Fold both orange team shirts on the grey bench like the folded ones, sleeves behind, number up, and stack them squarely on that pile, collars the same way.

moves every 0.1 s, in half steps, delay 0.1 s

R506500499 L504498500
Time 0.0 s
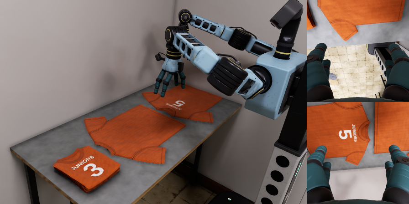C527 R541605598500600500431500427112t519434631i519566631m481566631r481434631e614572589 L523608501500600500569500573112t519566631i519434631m481434631r481566631e558566434

B500503501
B500510502
L501500497 B499519504
B498529506
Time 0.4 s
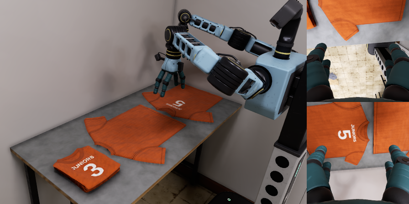C527 R539605596500600500432500427112t519434631i519566631m481566631r481434631e612572587 L522608499500600500569500573112t519566631i519434631m481434631r481566631e557566432

B498538508
B497545509
B497550510
B497553511
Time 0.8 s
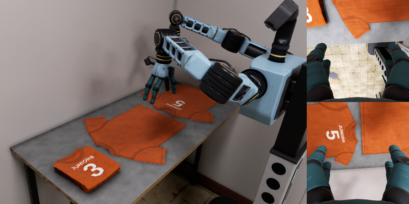C527 R526605579500600500433500425112t519434631i519566631m481566631r481434631e601572574 L510608482500600500567500574112t519566631i519434631m481434631r481566631e549566419

B497555512
B496556512
B497555512
B497552511
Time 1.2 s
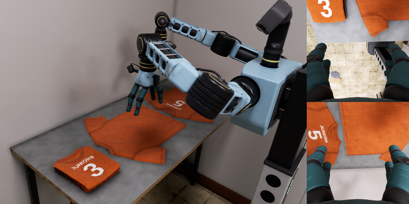C527 R508605557500600500436500423112t519434631i519566631m481566631r481434631e584572554 L496608459501600500564499577112t519566631i519434631m481434631r481566631e537566397

B497547510
B498540508
B498532507
B499523505
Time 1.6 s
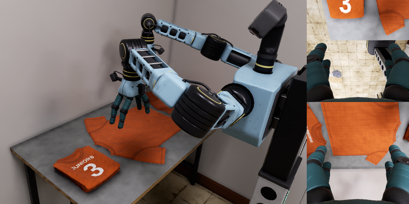C527 R496605539500600500438501421112t519434631i519566631m481566631r481434631e570572537 L486609441501600500562499578112t519566631i519434631m481434631r481566631e528566378

B499514503
hold
hold
hold
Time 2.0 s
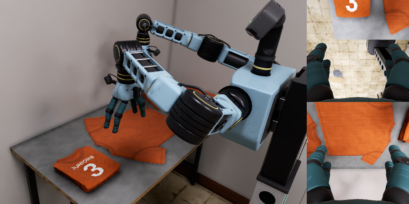C527 R491605533500600500439500421112t519434631i519566631m481566631r481434631e565572531 L483608434501600500561499579112t519566631i519434631m481434631r481566631e525566371

hold
hold
hold
hold
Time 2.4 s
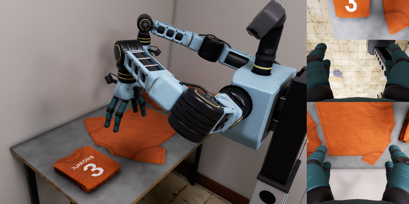C527 R492605533500600500439500421112t519434631i519566631m481566631r481434631e565572531 L483608435500600500561499579112t519566631i519434631m481434631r481566631e525566372

hold
R511504504500496500500t500501500i500499500m500499500r500501500 L498500501500496500500
R518508505500490500500t500502500i500498500m500498500r500502500 L490500498500490500500
R527516507500482500500t500506502i500491503m500491503r500509503 L480504494500482500500
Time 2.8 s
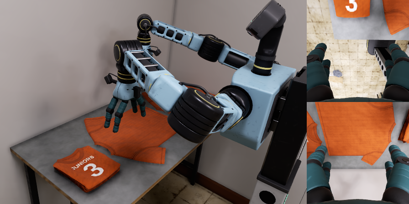C527 R492606533500600500440500420112t519435631i519565631m481565631r481435631e566572531 L483608434501600500560499580112t519566631i519434631m481434631r481566631e525566372

R536522512500474500500t500504500i500496500m500496500r500504500 L472504491500474500500
R546528515498468501500t500506502i500490503m500490503r500510503 L465506489500468500500
R553532516498462501500t500514502i500477503m500477503r500522503 L457508486499462503500
R556534517498458501500t500502499i500499499m500499499r500501499 L452510486499458503500
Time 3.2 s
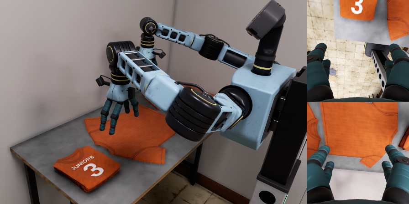C527 R497609535500600501452500413101t519441633i519558633m481558633r481442633e569574546 L478609433501600501549499587112t519566631i519434631m481434631r481566631e524566372

R556536517499458498500t500499498 L451510484499458503500
R556536519499456498500t500497497i500508496m500508496r500492496e537518562 L451508484500458500500
R556536519499456498500t500502499i500502498m500502498r500498498 L451508484500458500500
R556538519499456498500t500504500 L450508485499456503500
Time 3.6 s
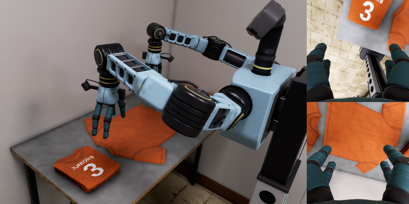C527 R505615537499600500473500404096t519444631i519556632m481556632r481444632e575579559 L469611431501600501527499596112t519566631i519434631m481434631r481566631e521565374

R556538519499458498500t500505500i500497499m500497499r500504499 L450510485499456503500
R555536519499458498500t500505500i500496500m500496500 L450510485499456503500
R555536519499458498500t500505500i500496500m500496500r500504500 L451510484498458501500
R554536518499458498500t500505500i500495500m500495500r500505500 L451508484499458503500
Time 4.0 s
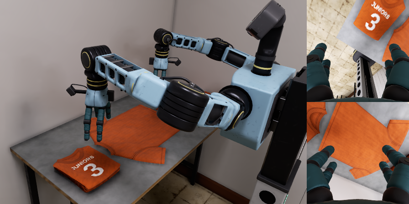C527 R513621540500600500497500400087t519449631i519553631m481553631r481448631e582582568 L461613428501600500503500600112t519566631i519434631m481434631r481566631e519564377

R554536518499456498500t500505500r500506500 L450508485499458503500
R554536518500456500500t500505500i500496500m500496500 L450508485499458503500
R555536519500456500500t500505500i500495500m500495500r500505500 L450508487501458502500
R555536519500458500500t500505500i500495500m500495500r500505500 L450510487501458502500
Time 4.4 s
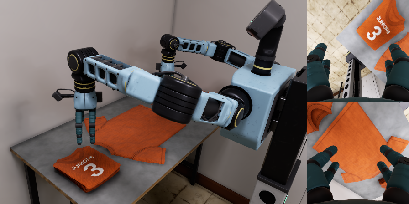C527 R521627543500600500521500402077t519455631i519548631m481548631r481453631e589586574 L452615426501600500480500598112t519566631i519434631m481434631r481566631e515562381

R555536519499458498500t500505500i500490500m500490500r500505500 L452510486501458502500
R554536518499458498500t500505500i500495500m500495500r500505500 L450508485499458503500
R554536518499458498500t500505500i500495500m500495500r500505500 L451508484498458501500
R554536518499458498500t500505500i500495500m500495500r500505500 L450508485498456501500
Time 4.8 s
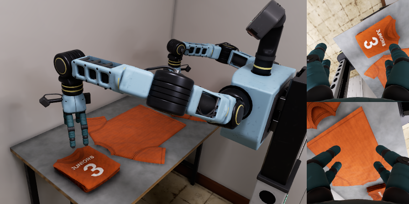C527 R530633546500600500543500410064t519461631i519541631m481541631r481458631e597589579 L444616424501600500457500590112t519566631i519434631m481434631r481566631e512561386

R555536519500458500500t500505500r500505500 L450508487499456503500
R553536520500456500500t500505500i500495500m500495500r500505500 L450508487499456503500
R552536518500458500500t500505500i500495500m500495500r500505500 L452508486499458503500
R549534517499460498500i500495500m500495500r500505500 L455508487501462502500
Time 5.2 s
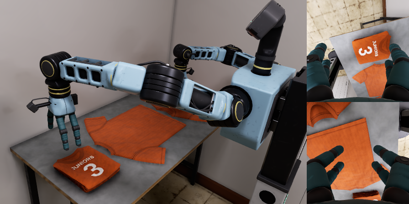C527 R538639549500600500563500422053t519467631i519536631m481536631r481463631e605592583 L435618421501600500437501577112t519566631i519434631m481434631r481566631e507560392

R546530515499464498500t500503500i500495500m500495500r500505500 L459508487501466502500
R536524512500472500500t500502500i500495500m500495500r500505500 L467506490501472502500
R528518509500478500500t500503499i500496499m500496499 L477504493499478503500
R518510505t500509498i500488497m500488497r500512498
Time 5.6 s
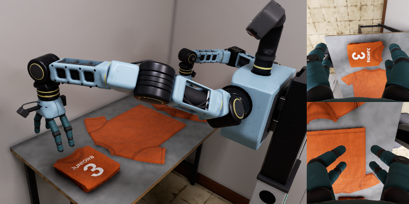C527 R544644552500600500577500436044t519470631i519531631m481531631r481469631e612595586 L429619419501600500423500564112t519566631i519434631m481434631r481566631e503561399

Rt500502499i500496499m500496499r500503499 L495498498
Rt500498501i500501501m500501501r500500501 L500498500500498500500
R504500500r500496501
hold
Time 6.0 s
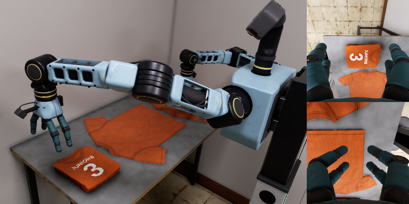C527 R546645552500600500579500439038t519473631i519527631m481527631r481473631e614595586 L427620419500600500421500561112t519566631i519434631m481434631r481566631e502562400

Rr500499500
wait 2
L506498499
R505498502 L508496499
hold
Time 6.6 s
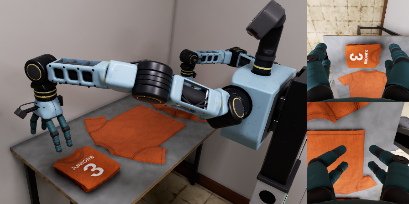C527 R546645552500600500579500439042t519471631i519529632m481529631r481471631e614595586 L427620419500600500421500561112t519566631i519434631m481434631r481566631e502562401

hold
hold
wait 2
R504500498 L506498499 B501500500
R507500497 L509498496 B502500500
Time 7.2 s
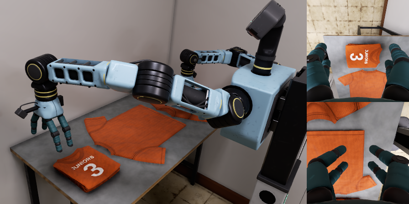C527 R546644552500600500579500439042t519471631i519529632m481529632r481471631e615595586 L428619419500600500421500561112t519566631i519434631m481434631r481566631e502561400

R511500495 L513498494 B504500500
R516500491 L516498493 B507501500
R519500489 L520498491 B509501500
R523500488 L523500488 B510501500
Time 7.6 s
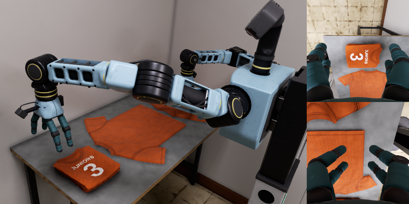C527 R546644552500600500579500439042t519471631i519529632m481529632r481471631e614595587 L428619419500600500421500561112t519566631i519434631m481434631r481566631e502561399

R528500483 L528498483 B511501500
R533498481 L533496481 B513501500
R535498480 L534496478 B514501500
R535500480 L535498480 B515501500
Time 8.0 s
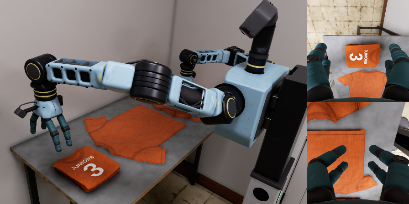C527 R545645552500600500579500439042t519471631i519529632m481529632r481471631e612595590 L427619419500600500421500561112t519566631i519434631m481434631r481566631e501561397

R537500479 L537498479 B516501500
R538500477 L540498478 B516501500
R538500477 L540498476 B516501500
R540498476 L540498476 B516501500
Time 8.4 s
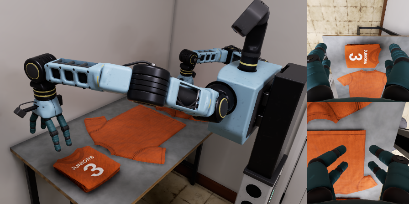C527 R545645553500600500579500439042t519471631i519529632m481529632r481471631e609595595 L427619419500600500421500561112t519566631i519434631m481434631r481566631e499561394

R538498477 L540498478 B516501500
R537500479 L539500478 B515502500
R535500480 L537498479 B514502500
R533500481 L533498481 B512501500
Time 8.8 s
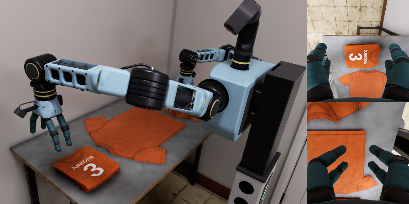C527 R545645553500600500579500439042t519471631i519529632m481529632r481471631e606596599 L427619419500600500421500561112t519566631i519434631m481434631r481566631e499562392

R529498482 L531498482 B511500500
R528500485 L528496485 B510500500
R523500488 L525498487 B508501500
R517500490 L519498489 B506501500
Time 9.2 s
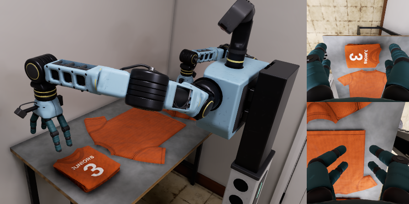C527 R545644553500600500579500439042t519471631i519529632m481529632r481471631e604596602 L427619419500600500421500561112t519566631i519434631m481434631r481566631e499562391

R514498492 L514500492 B504501500
L511498495
hold
hold
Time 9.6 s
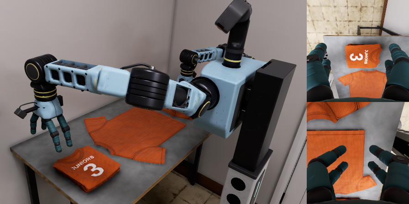C527 R546644552500600500579500439042t519471631i519529632m481529632r481471631e603596603 L427619419500600500421500561112t519566631i519434631m481434631r481566631e499562391

hold
hold
hold
hold
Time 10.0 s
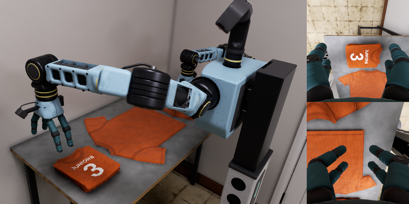C527 R546644552500600500579500439042t519471631i519529632m481529632r481471631e603596602 L428619419500600500421500561112t519566631i519434631m481434631r481566631e499561391

Re500494500 L504500500e497494499
R504502500e502488499 Le497484499
R503502501e502480499 Le497476497
Re504476498 Le494470496
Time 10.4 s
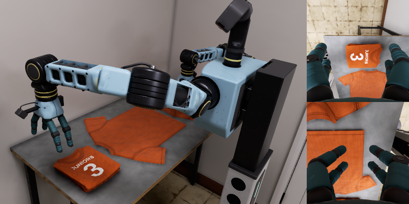C527 R546644552500600500579500439042t519471631i519529632m481529632r481471631e603595602 L428619419500600500421500561112t519566631i519434631m481434631r481566631e499561391

Re504474498 Le494468496
R504498500e504474498 L503498501e495468498
Re502478499 Le495474498
L503496501
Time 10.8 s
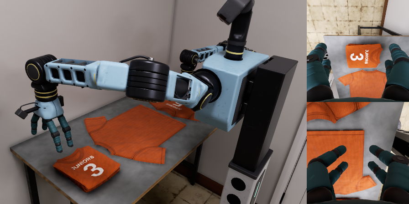C527 R546645552500600500579500439042t519471631i519529632m481529632r481471631e604591602 L428620419501600500421500561112t519566631i519434631m481434631r481566631e498556390

hold
hold
R502498499
hold
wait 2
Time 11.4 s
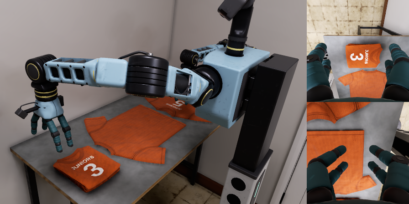C527 R546644552500600500579500439042t519471631i519529632m481529632r481471631e604589602 L428619419500600500421500561112t519566631i519434631m481434631r481566631e498554390

L504500500
L510510502499496498500
L524534509499490492500e493518494
L543568522498480486500e486542489
L568602544497470477500e480568485
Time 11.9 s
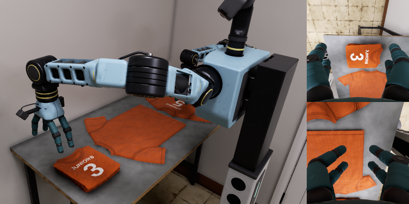C527 R546644552500600500579500439042t519471631i519529632m481529632r481471631e604589602 L429621419502600500420502560112t519566631i519434631m481434631r481566631e498554390

L590630569492462473500e471592489
L613644601487460471500e465610496
L634644633482462475500e454628510
L651630662480464480500e450638531
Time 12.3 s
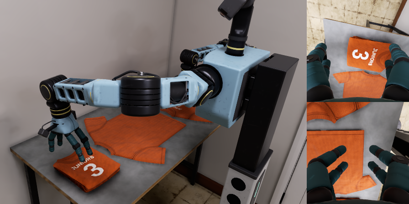C527 R546644552500600500579500439042t519471631i519529632m481529632r481471631e604589602 L441640428515599498411515544112t519566631i519434631m481434631r481566631e494566387

L662604686479468492500e443638554
L669574696482472504500e441630574
L669542696489478516500e441614594
L665514683498480525500e445596608
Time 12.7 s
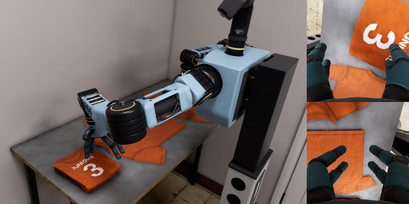C527 R546644552500600500579500439042t519471631i519529632m481529632r481471631e604589602 L466659455524597490407526524112t519566631i519434631m481434631r481566631e486588394

L655490661505482531500e451576612
L640476632513484529500e460556607
L621470604517486528500e469540597
L595470576518488520500e479526580
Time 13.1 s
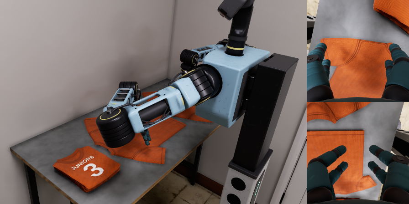C527 R546644552500600500579500439042t519471631i519529632m481529632r481471631e604589602 L490660482510599491402511515112t519566631i519434631m481434631r481566631e478602411

L568476549515490513500e486516557
L540486526510494507500
hold
hold
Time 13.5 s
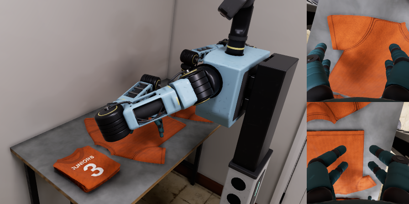C527 R546644552500600500579500439042t519471631i519529632m481529632r481471631e604589602 L503656493500600499401500510112t519566631i519434631m481434631r481566631e475606422

hold
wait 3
L499500498
hold
L499500498
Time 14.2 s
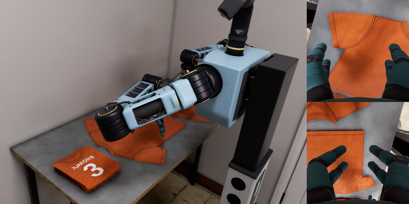C527 R546644552500600500579500439042t519471631i519529632m481529632r481471631e604589602 L503656493500600500400500510112t519566631i519434631m481434631r481566631e475606422

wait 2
R500504500 L501502497t500493500i500507500m500507500r500493500
R500508500 L502504499t500488500i500512500m500512500r500488500
R500516500 L504510498t500488500i500512500m500512500r500488500
R498522501 L504514498t500489500i500511500m500511500r500489500
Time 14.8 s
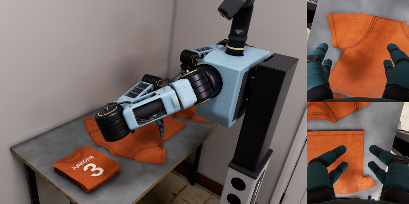C527 R546645552500600500579500439042t519471631i519529632m481529632r481471631e604589602 L503656493500600500400500510105t519560631i519439631m481439631r481561631e475606422

R498530501 L505518496t500489500i500511500m500511500r500489500
R496536502 L506520495t500489500i500511500m500511500r500489500
R496538502 L508522494t500489500i500511500m500511500r500489500
R496538502 L510522493t500489500i500511500m500511500r500489500
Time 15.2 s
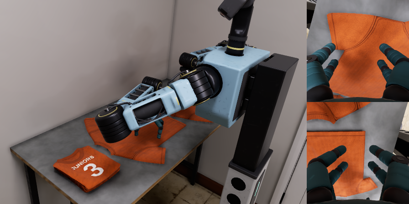C527 R546649553500600500579500439042t519471631i519529632m481529632r481471631e604591602 L503659493500600500400500510077t519546631i519452631m481452631r481548631e475607422

R498538501 L512522492t500489500i500511500m500511500r500489500
R498538501 L513524490t500489500i500511500m500511500r500489500
R500538500 L513524490t500495500i500510500m500510500r500490500
R498538501 L515524489t500496500i500505500m500505500r500495500
